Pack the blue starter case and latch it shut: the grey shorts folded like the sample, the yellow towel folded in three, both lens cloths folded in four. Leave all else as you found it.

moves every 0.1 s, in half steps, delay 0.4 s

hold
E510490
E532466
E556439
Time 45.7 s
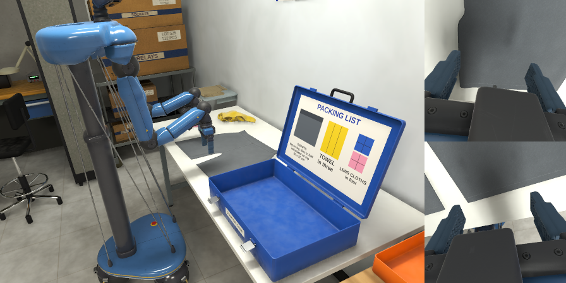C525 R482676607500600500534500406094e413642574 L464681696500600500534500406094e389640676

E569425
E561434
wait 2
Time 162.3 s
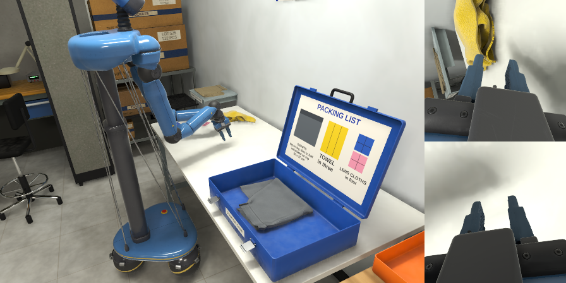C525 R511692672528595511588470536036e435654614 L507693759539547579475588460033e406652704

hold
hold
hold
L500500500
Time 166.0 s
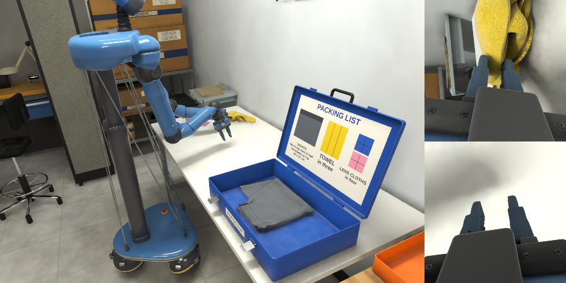C525 R511692672528595511588470536036e435654614 L514695781534538586486593465018e420646712

hold
L498498499500500500497
hold
L500500500500500500497
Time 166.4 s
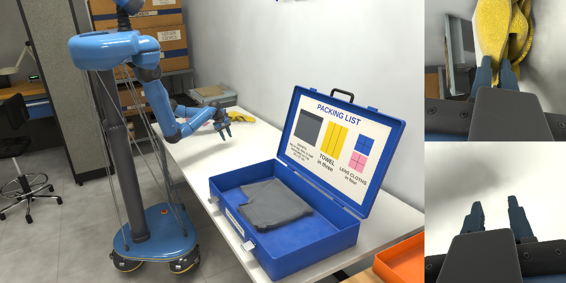C525 R511692672528595511588470536036e435654614 L514695781534538586486593465010e421646712

hold
hold
hold
hold
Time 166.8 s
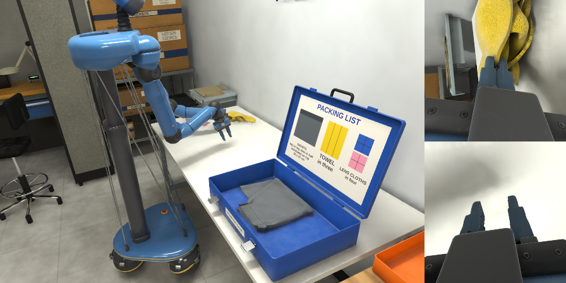C525 R511692672528595511588470536036e435654614 L514695781534538586486593465004e420646712

R500496500 L499496497500500500505
R500486500e500486500 L499486497e500486500
R500472500e500470500 L500474500e502470501
R500462500e500462500 L500460500e502460501
R498452499e502460501 L498452499e496462499
R498448499e502458501 L500448500e496462499
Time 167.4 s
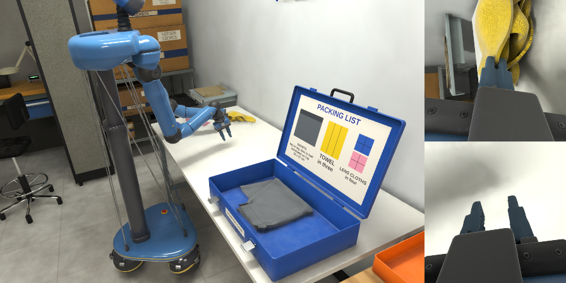C525 R511691672528595511588470536036e435653614 L514694780534538586486593465004e420645712

R500454500e502460501 L500454500e498460499
R500460500e500460500 L500460500e500460500
R500462500e500460500 L500460500e500460500
R500462500e500460500 L500460500e500460500
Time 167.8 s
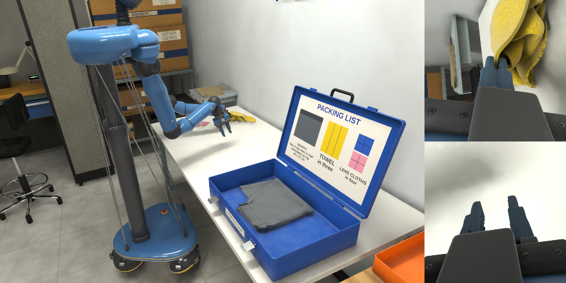C525 R511683672528595511588470536036e435647614 L514686781534538586487593465004e420639711

R500460500e500460500 L500460500e500460500
R500460500e500460500 L500460500e500460500
R500460500e500460500 L500460500e500460500
R498460499e500460500 L498460499e500460500
